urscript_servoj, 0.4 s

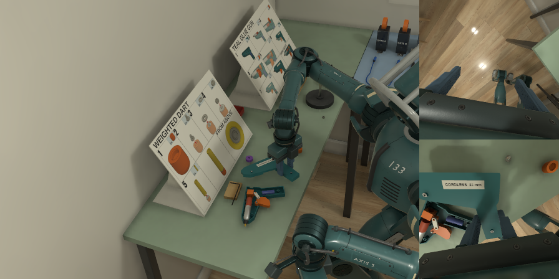R joints 110 59 -104 127 -79 87 -54, 352 -215 872, -1 0 -100, -86 -52 0, 35. L joints 144 54 -126 90 119 -100 29, 439 346 1043, 0 0 -100, 0 -100 0, 110. Torso joints 263. Base. Camera 637 961 2068, -3 -76 -65, -99 13 -10
servoj([1.9156, 1.0229, -1.8076, 2.2186, -1.3858, 1.5121, -0.9459]) # right
rq_move(174) # right
servoj([2.5081, 0.9486, -2.1997, 1.5714, 2.0693, -1.7528, 0.5006]) # left
rq_move(0) # left
set_torso([0.263])
set_base([0.000, 0.000, 0.0000])

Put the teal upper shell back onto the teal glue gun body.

servoj([1.8387, 0.8059, -1.7475, 1.9941, -1.3905, 1.5216, -1.6981]) # right
rq_move(255) # right
servoj([2.5085, 0.9480, -2.1994, 1.5701, 2.0699, -1.7537, 0.5002]) # left
